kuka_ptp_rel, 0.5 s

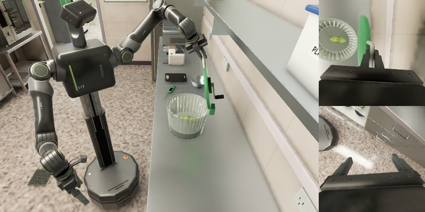R joints 39 18 81 31 -105 100, 634 -241 1100, 21 23 -95, 98 1 22, 110. L joints 0 131 103 95 -77 -23, 431 574 1442, 20 53 -83, 58 62 53, 12. Torso joints 916. Camera 1174 -194 1888, -67 42 -61, 54 84 0

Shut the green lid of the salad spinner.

R: PTP_REL {A1 0.21, A2 -0.02, A3 -0.56, A4 -0.06, A5 0.23, A6 -0.15}
L: PTP_REL {A1 2.52, A2 -1.80, A3 12.80, A4 8.28, A5 -8.48, A6 6.88}
L: GRIP(7.7)
